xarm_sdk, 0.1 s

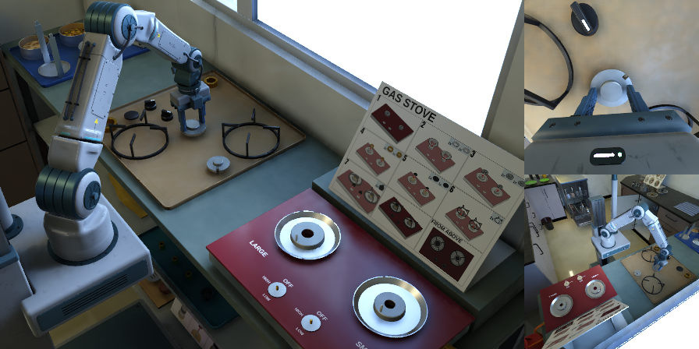R 537 266 38, 0 0 -100, 100 -2 0, 55. Base. Camera -189 -1023 1114, 46 60 -66, 79 -61 0
arm.set_servo_cartesian([537.3, 266.4, 37.8, 180.0, 0.2, 89.1])
arm.set_gripper_position(426)
base.move(0.0, 0.0, 0.0)

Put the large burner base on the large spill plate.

arm.set_servo_cartesian([537.2, 266.5, 37.6, 180.0, 0.2, 89.1])
arm.set_gripper_position(233)
